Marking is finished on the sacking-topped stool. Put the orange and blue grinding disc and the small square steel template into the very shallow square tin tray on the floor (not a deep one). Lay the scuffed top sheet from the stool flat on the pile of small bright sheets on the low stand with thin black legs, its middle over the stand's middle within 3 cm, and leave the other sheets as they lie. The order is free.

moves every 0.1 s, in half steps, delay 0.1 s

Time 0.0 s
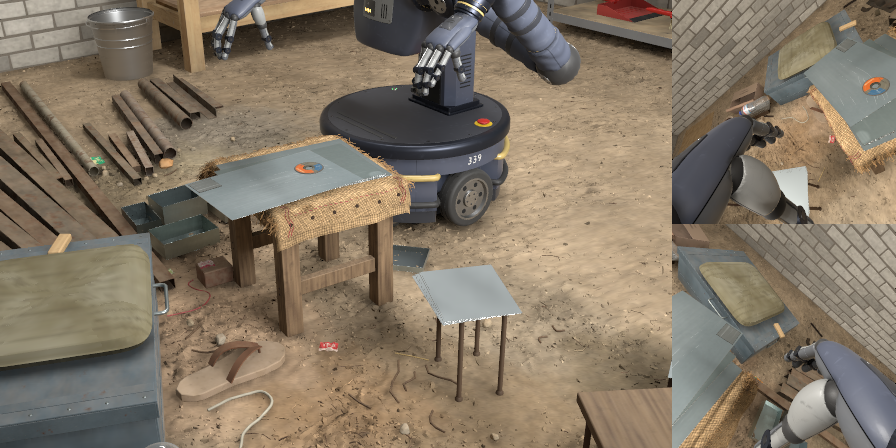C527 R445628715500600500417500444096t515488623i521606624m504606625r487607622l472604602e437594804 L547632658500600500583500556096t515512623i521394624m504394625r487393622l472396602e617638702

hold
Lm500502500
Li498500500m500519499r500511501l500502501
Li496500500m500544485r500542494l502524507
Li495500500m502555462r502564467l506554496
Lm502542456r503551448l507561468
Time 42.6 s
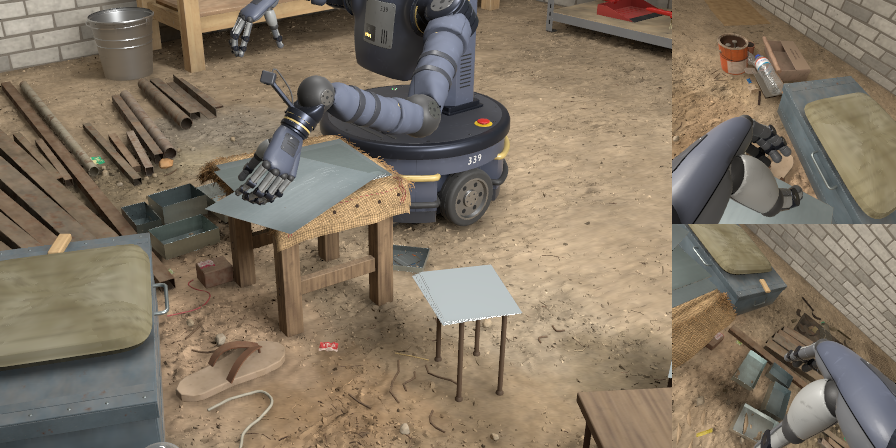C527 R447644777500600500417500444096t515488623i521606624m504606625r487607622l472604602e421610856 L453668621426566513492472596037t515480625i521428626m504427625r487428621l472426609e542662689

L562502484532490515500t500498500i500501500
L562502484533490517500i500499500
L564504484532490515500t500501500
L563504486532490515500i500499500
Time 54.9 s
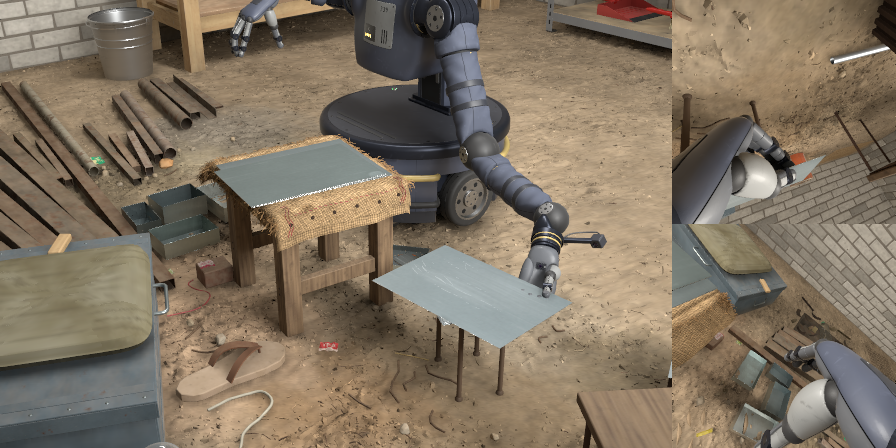C527 R447644777500600500417500444096t515488623i521606624m504606625r487607622l472604602e421610856 L593721596475478406518403518000t515458624i519449625m505447625r487446621l472447608e579696719

L500508500
L500508502
L500508502
L500510500
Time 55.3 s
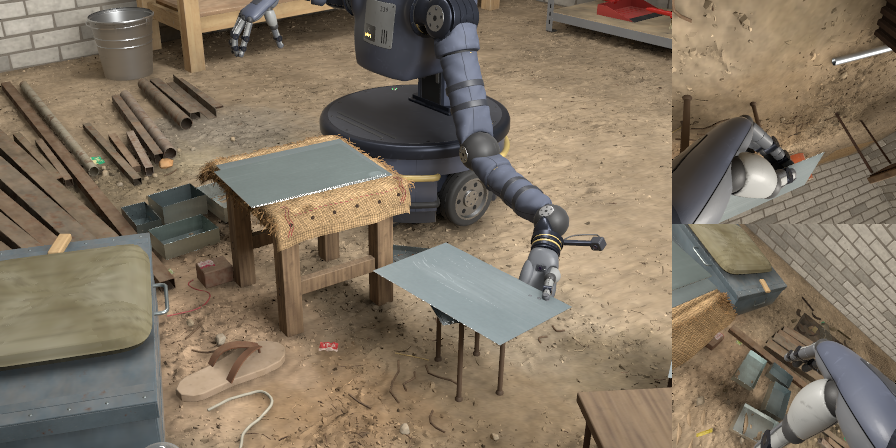C527 R447644778500600500417500444096t515488623i521606624m504606625r487607622l472604602e421610856 L593722596475478406518403518000t516458624i519448625m505447625r487447621l472449608e579696719

L500496500500500502500i501515494l501500501
hold
hold
Lt505466481i495511495l500501500
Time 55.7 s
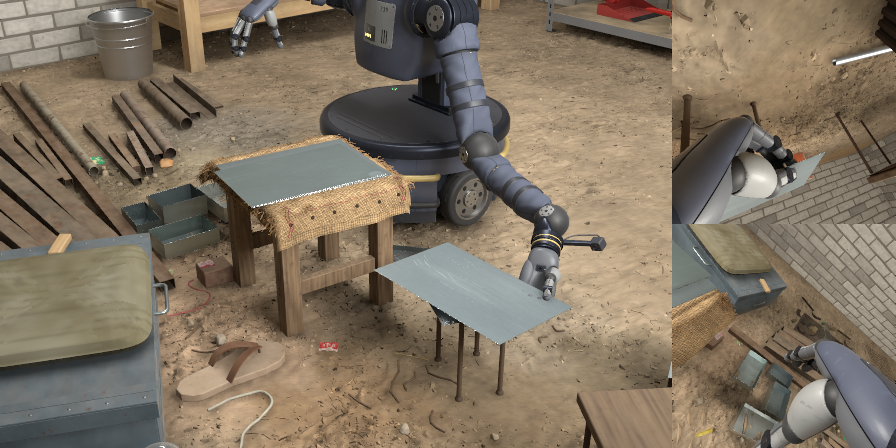C527 R447644778500600500417500444096t515488623i521606624m504606625r487607622l472604602e421610856 L593722596475478406519403518000t517458624i526449625m505447625r487447621l473448609e579696719

hold
Ll501502499
L500500500500500498500t503479491i499508497m500504498r501503499l501501500
Lt501497499i502503499m500501499r500501500l501500500
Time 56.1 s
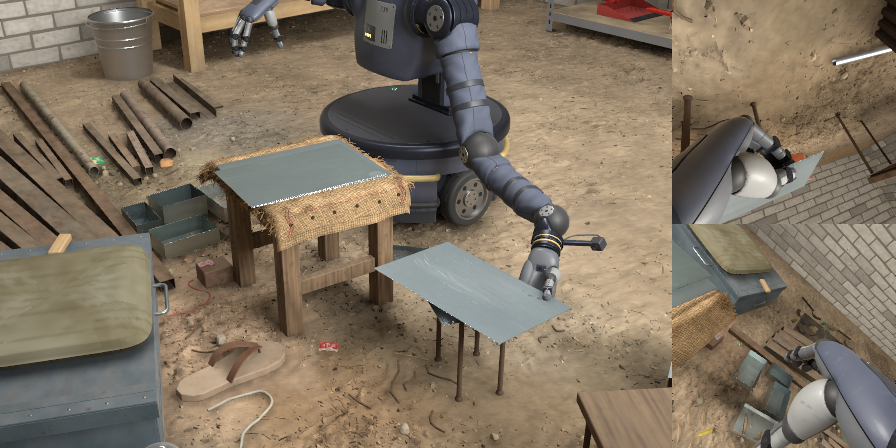C527 R447644777500600500417500444096t515488623i521606624m504606625r487607622l472604602e421610856 L593722596475478406518403518000t516457624i521447626m505447625r487447621l473449609e579696719

Lt500502500i502500500m500499500r500499500l500498500
Lt500502500i502498500m500497500r500497500l500498500
Lt500501499i502495500m500496500r500496500l500495500
Lt501503499i501492500m500493500r500493500l500494500
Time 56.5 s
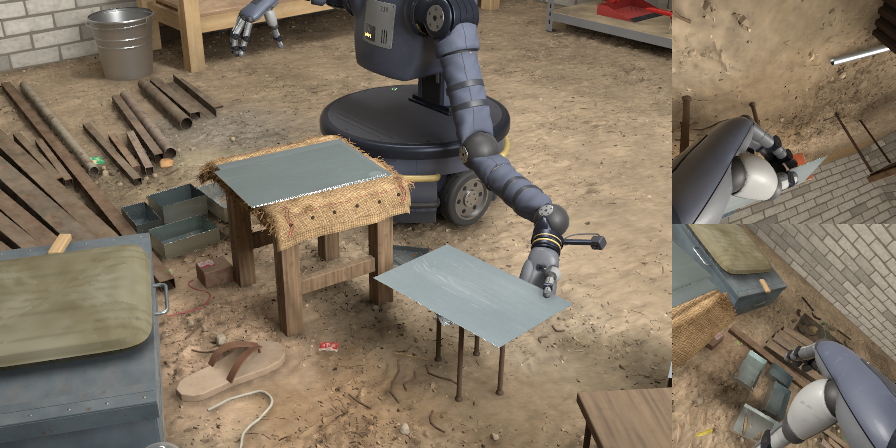C527 R447644778500600500417500444096t515488623i521606624m504606625r487607622l472604602e421610856 L593721596475478406517403518003t516464625i523447626m505445625r487445621l473447609e579696719

Lt500506498i499490500m500492500r500492501l500492500
Lt500506498l500493500
Lt499505499i498496500l500493500
L500500500t499501500
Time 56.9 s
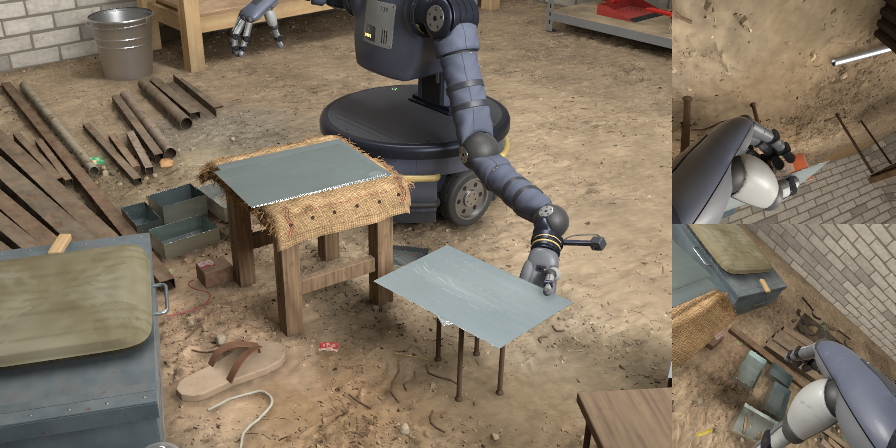C527 R447644777500600500417500444096t515488623i521606624m504606625r487607622l472604602e421610856 L593722596475478406518403518018t516470623i523437625m505437625r487437622l473438609e579696719

L504500507t499505501i499494500m500494501r500493500l500491500
L516500521t500504501
L525498533
L529500540
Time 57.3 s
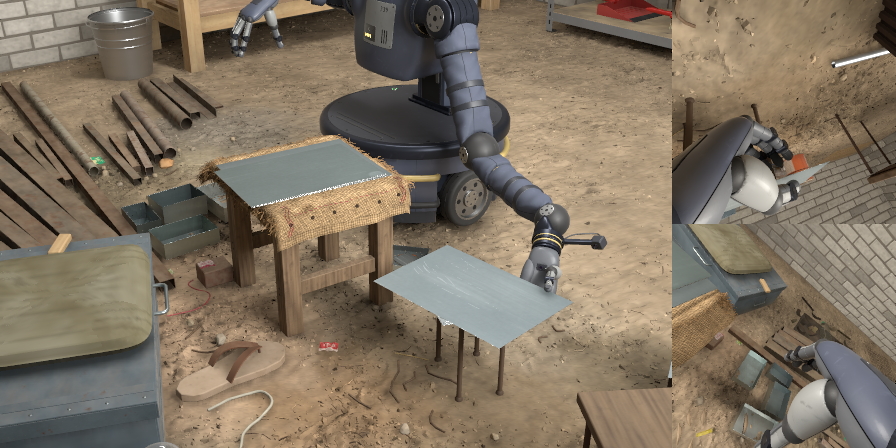C527 R447644777500600500417500444096t515488623i521606624m504606625r487607622l472604602e421610856 L595722599475478406518403518028t515475624i522431625m505432626r487431622l473429609e580697723

L531496542t500505500i500495500m500495500r500495500l500495500
L529486540t500513500i500487500m500487500r500488500l500487500
L525468535t500521500i500479500m500480500r500483501l500482500
L519448528t500521500i499480500m500482500r500484501l500483498
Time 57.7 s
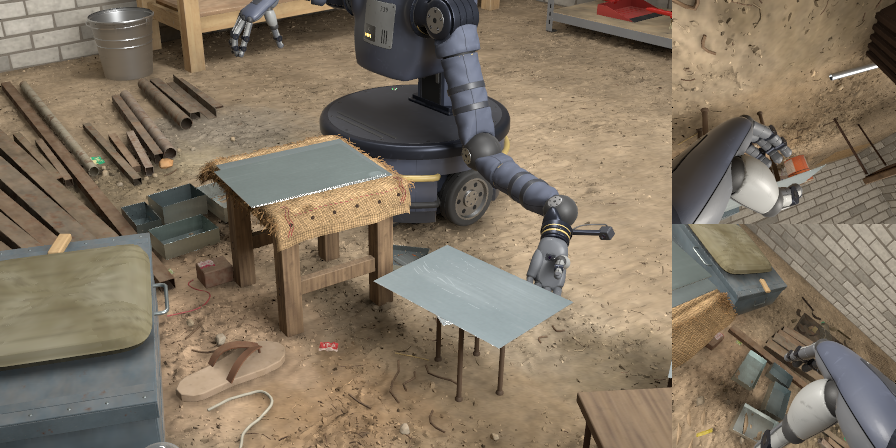C527 R447644777500600500417500444096t515488623i521606624m504606625r487607622l472604602e421610856 L601720608475478406518403517046t515483625i522422626m504422626r487422622l473419610e583700731

L516434521m500487500r500486500l500491498
L512436516l500495498
L509446512
L506460509
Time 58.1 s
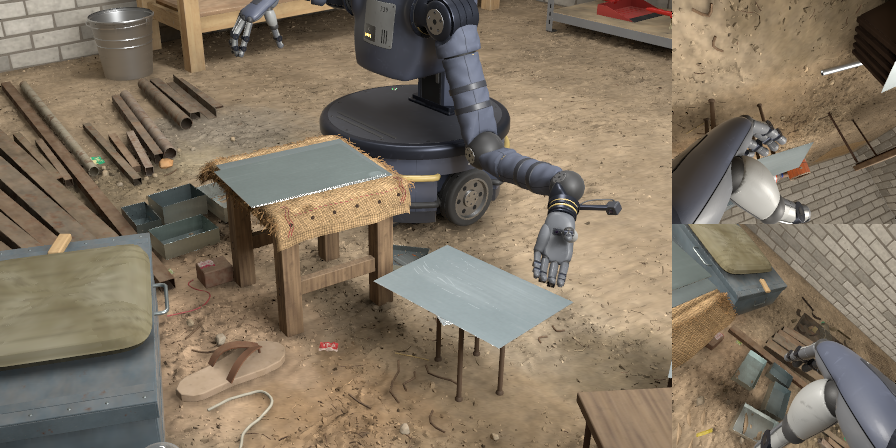C527 R447644777500600500417500444096t515488623i521606624m504606625r487607622l472604602e421610856 L604707612475478406518403517080t515501625i521406626m504406626r487406622l473406607e585701734

L503472505
hold
hold
hold
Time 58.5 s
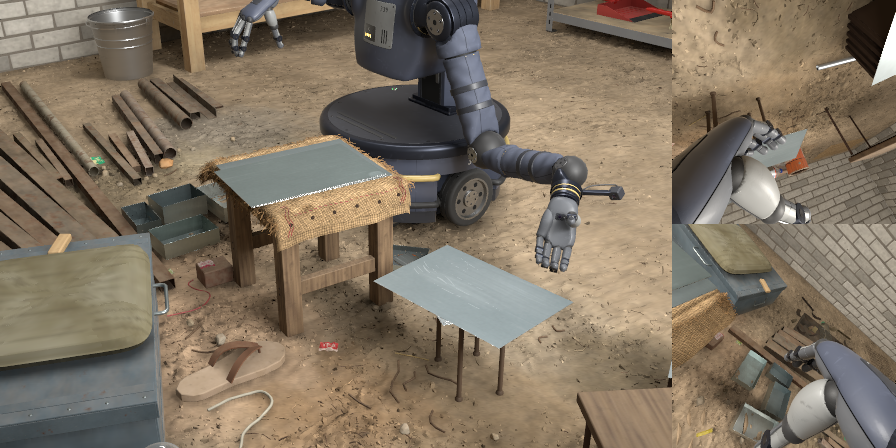C527 R447644777500600500417500444096t515488623i521606624m504606625r487607622l472604602e421610856 L605702613475478406518403518080t515501625i521406626m504406626r487405622l473405607e586701734

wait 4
L500502500
hold
hold
hold
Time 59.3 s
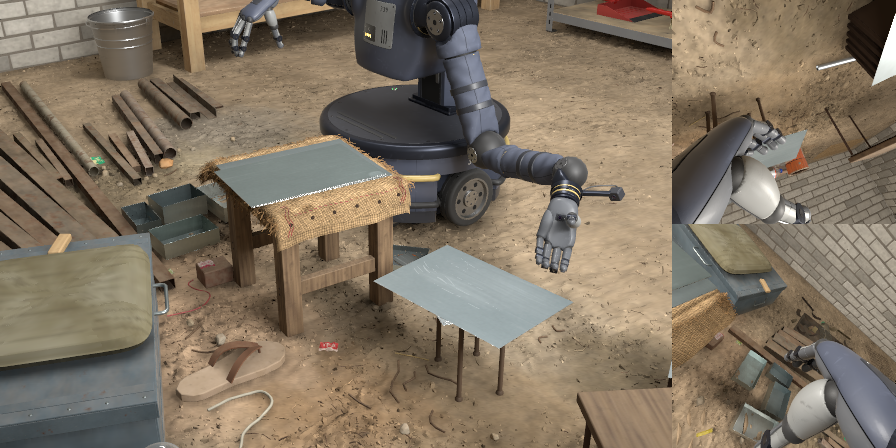C527 R447644777500600500417500444096t515488623i521606624m504606625r487607622l472604602e421610856 L605702613475478406518403518080t515501625i521406626m504406626r487405622l473405607e586701734

hold
hold
hold
hold
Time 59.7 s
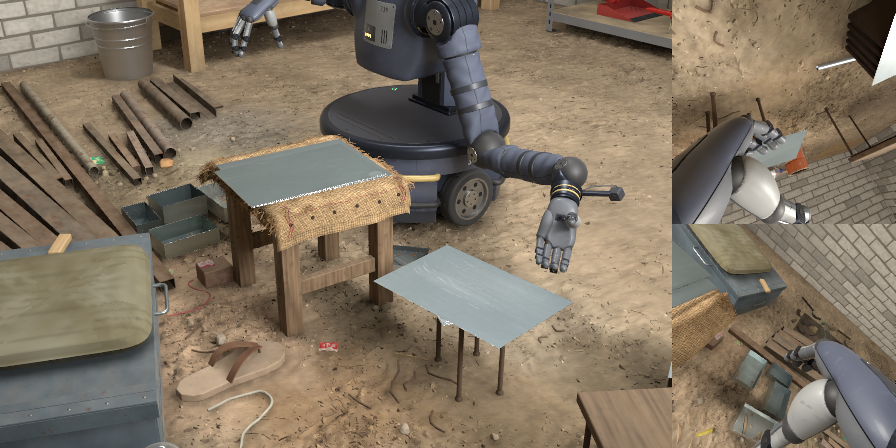C527 R447644777500600500417500444096t515488623i521606624m504606625r487607622l472604602e421610856 L605702613475478406518403518080t515501625i521406626m504406626r487405622l473405607e586701734

hold
hold
hold
hold
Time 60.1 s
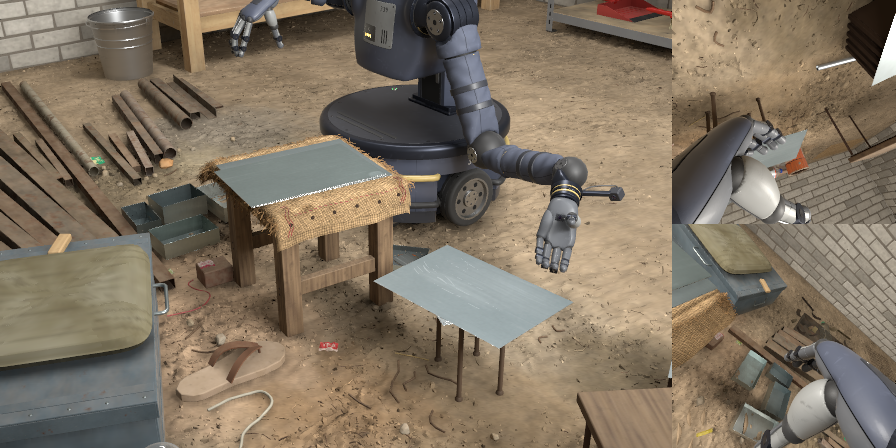C527 R447644777500600500417500444096t515488623i521606624m504606625r487607622l472604602e421610856 L605702613475478406518403518080t515501625i521406626m504406626r487405622l473405607e586701734

done
